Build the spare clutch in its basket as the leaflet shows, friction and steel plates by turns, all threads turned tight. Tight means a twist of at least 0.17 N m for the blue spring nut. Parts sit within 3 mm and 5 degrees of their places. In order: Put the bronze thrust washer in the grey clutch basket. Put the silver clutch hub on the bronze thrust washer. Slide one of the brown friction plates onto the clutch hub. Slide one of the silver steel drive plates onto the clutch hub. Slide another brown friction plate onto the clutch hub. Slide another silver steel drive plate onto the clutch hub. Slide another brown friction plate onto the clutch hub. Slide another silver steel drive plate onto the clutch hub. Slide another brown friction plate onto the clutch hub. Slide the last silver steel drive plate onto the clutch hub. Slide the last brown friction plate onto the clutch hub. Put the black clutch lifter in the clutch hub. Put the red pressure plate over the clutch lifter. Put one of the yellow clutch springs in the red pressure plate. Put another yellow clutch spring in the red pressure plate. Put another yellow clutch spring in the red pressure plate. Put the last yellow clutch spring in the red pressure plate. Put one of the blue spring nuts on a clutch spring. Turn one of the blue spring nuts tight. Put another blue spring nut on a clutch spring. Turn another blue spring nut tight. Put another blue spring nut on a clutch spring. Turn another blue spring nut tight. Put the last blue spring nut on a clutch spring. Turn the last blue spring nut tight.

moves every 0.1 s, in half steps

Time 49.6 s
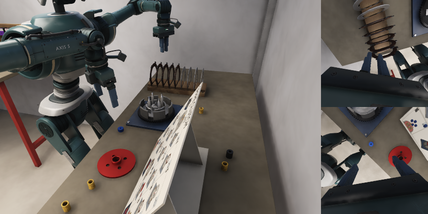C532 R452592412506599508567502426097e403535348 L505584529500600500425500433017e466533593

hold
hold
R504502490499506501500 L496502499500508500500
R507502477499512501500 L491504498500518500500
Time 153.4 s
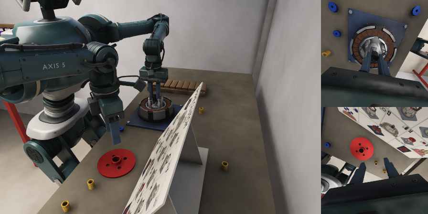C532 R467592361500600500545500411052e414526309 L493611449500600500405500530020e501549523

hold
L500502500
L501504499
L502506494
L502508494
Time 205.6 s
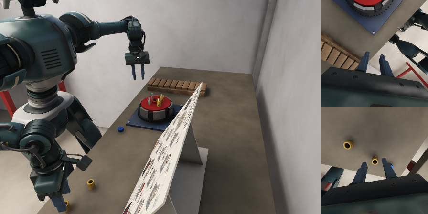C532 R434627336499600500520500402042e364551322 L473606490500600500401500483030e459556563

R500530497500500500500
R499520499
R500510500
hold
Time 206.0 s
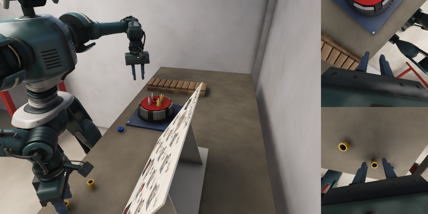C532 R434631335500600500520500402042e365551322 L473606490500600500401500483030e459556563

hold
hold
R500500500500500500460
R500500500500500500460
R500500500500500500461
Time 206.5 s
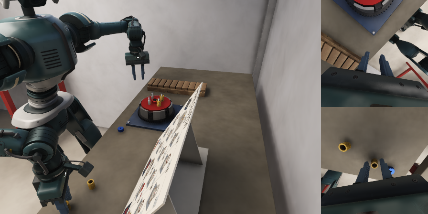C532 R434631335500600500520500402026e365551322 L473607490500600500401500483030e459556563

hold
hold
hold
R500494500 L503500505500496500500
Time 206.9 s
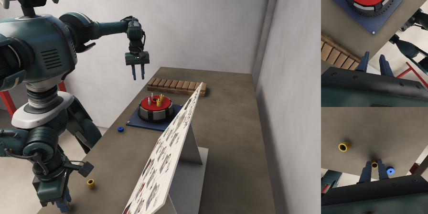C532 R434630335500600500520500402019e365551322 L473607490500600500402500483030e459556563

R500486500 L509498514500492500500
R503476505 L521498527500482500500
R508466518 L535496545500470500500
R516462536e520486502 L546496560500460500500
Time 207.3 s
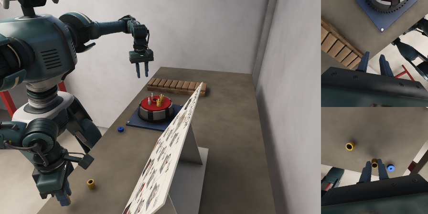C532 R436625338500600500520500402019e365551322 L478606497499600500406500466030e455555567

R529466558e541480499 L554494572500452500500
R537472576e561478501 L558494576500448500500
R542478588 L560492577501448499500
R545480594 L555492573501450499500
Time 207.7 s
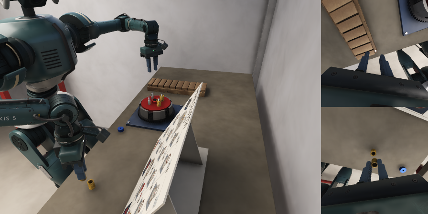C532 R444619355499600500520500402018e377546322 L491604514500600500425500433030e447554573

R546482596 L549494565500456500500
R547480595 L539496553500466500500
R547480595e595478531 L528498535501476499500
R547480595e594474538 L515500519501486499500
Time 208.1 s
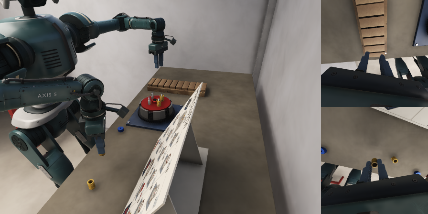C532 R454615376499600500520500402018e397542327 L498603524500600500443500418030e444553575

R547480595e592476547 L505500507
R545482594
R545480594
R546480596
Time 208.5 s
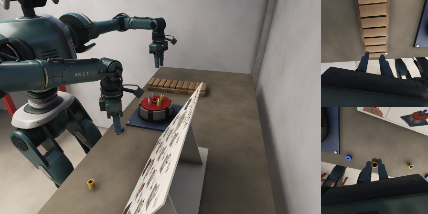C532 R463610396499600500520500402018e416538338 L498603524500600500444500417030e444554575

R546480596
R547480595e571486576
R547480595
R547480595500500497500
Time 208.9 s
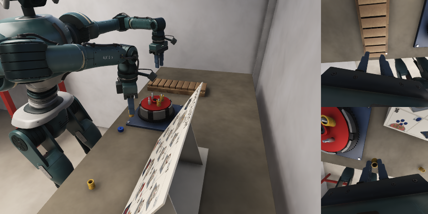C532 R473606417499600500520500402018e432536354 L498603524500600500444500417030e444553575

R544480595
R545480594
R545482594e540496591
R545482594e534496597
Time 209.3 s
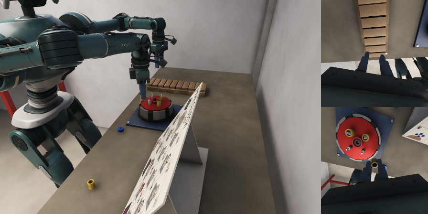C532 R483602438499600500520500402018e442535373 L498603524500600500444500417030e444553575

R544482592
R538488581
R531496562
R521504540
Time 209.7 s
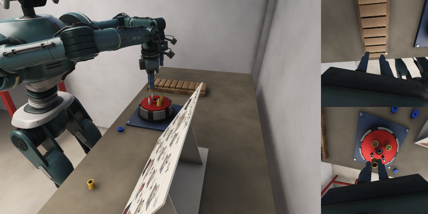C532 R491600454499600500520500402018e447537392 L498604524500600500444500417030e444553575

R510508519
R503508505
hold
hold
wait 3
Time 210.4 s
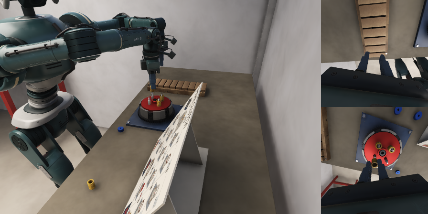C532 R491601455500600500520500402018e447539395 L498603524500600500444500417030e444553575

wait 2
R500502500
R501506499
R501508499
R500510500
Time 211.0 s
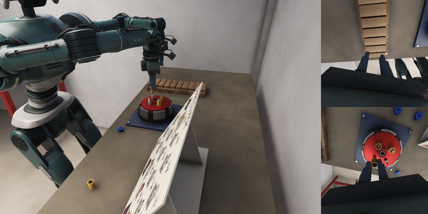C532 R492602455500600500520500402018e447539395 L498603524500600500444500417030e444553575

R500510500
R500510500
R500510500
R499512501
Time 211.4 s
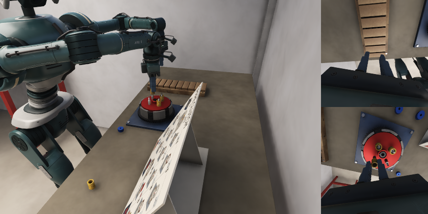C532 R492605455500600500520500402018e447540395 L498603524500600500444500417030e444553575

R499512501
R500510500
R500510500
R500510500
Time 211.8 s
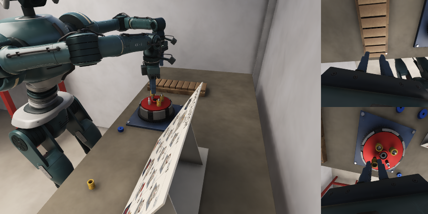C532 R491607455500600500520500402018e448542395 L498603524500600500444500417030e444553575

R500510500e500498503
R500512500
R500510500
R500510500
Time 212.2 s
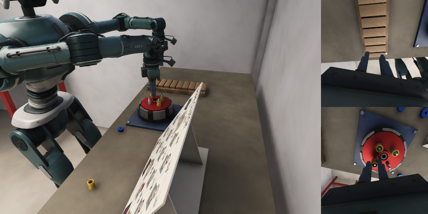C532 R491609455500600500520500402018e448542396 L498604524500600500444500417030e444554575

R500510500
R500512500
R500512500
R500510500
